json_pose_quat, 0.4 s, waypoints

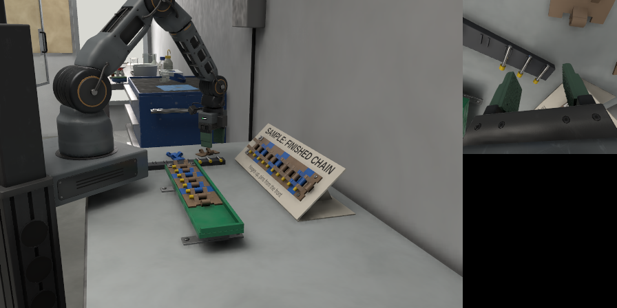R 498 -63 74, -1 -1 -100, 99 12 -1, 62. Base. Camera -567 -982 459, 75 59 -29, 62 -78 2
{"arm": {"position": [0.498, -0.063, 0.074], "rotation": [0.000, -0.665, -0.747, 0.004], "gripper": 0.062}, "base": [0.000, 0.000, 0.000]}

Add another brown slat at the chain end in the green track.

{"arm": {"position": [0.557, 0.012, 0.045], "rotation": [0.000, -0.770, -0.639, 0.001]}, "base": [0.000, 0.000, 0.001]}
